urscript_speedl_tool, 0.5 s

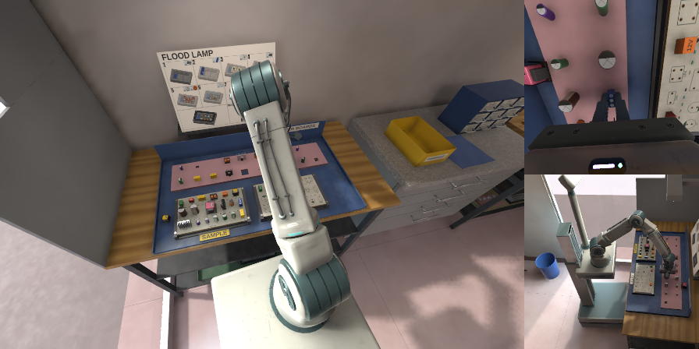R 55 682 621, 0 100 -1, 22 0 -98, 12. Base. Head -18 51. Camera 1531, 0 78 63, 100 0 0

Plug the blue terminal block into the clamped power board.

speedl(in_tool([0.085, 0.113, -0.082, 0.01, 0.01, -1.07]), a=5)
rq_move(255)
set_base([0.000, 0.000, 0.000])
set_head([0.00, 0.00])
